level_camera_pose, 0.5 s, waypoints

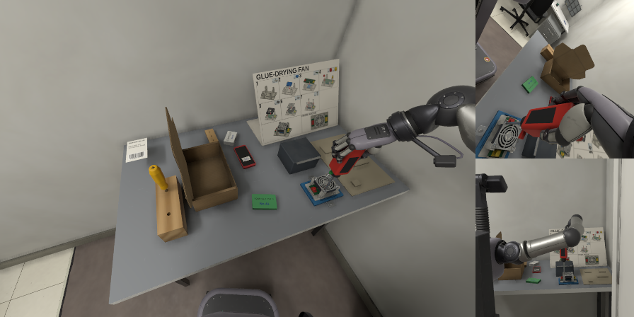R 287 359 304, 1 99 17, -100 0 9, 36, tips 5 12 104, 18 59 105, 4 62 105, -9 65 102. Base. Head 2 50. Camera 587, 0 76 65, 100 0 0
R572590326501599517400500509036t500500500i500500500m500500500r500500500 B500500500 E500500

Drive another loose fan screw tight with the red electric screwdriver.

R572589326499599517401501489022t517531492i499487497m499491498r499494499 E497500
